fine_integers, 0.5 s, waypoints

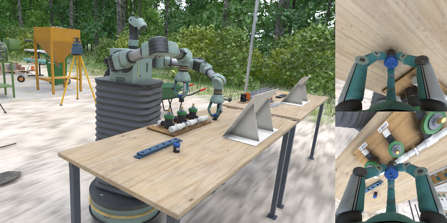R 412 -81 195, 0 -1 -100, 99 14 0, 24, tips 0 -20 145, 18 10 145, -17 10 145. L 570 215 35, 0 0 -100, 80 -60 0, 25, tips 0 20 146, 17 -10 146, -19 -11 146. Base. Camera 922 -1572 484, -36 90 -24, 92 38 6
41226,-8052,19472,20588,23616,-83,2422,0,-1967,14522,1808,1039,14523,-1720,982,14527,56980,21523,3451,28095,13997,-75,2507,0,1978,14584,1744,-1005,14562,-1859,-1117,14581,0,0,0

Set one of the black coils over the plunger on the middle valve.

41193,-4924,19448,14415,27844,-68,929,0,-209,13621,-473,-279,13119,675,-397,13050,56974,21504,3485,28100,14000,-62,984,0,839,14114,430,-205,13926,-405,-161,13828,-6,6,5
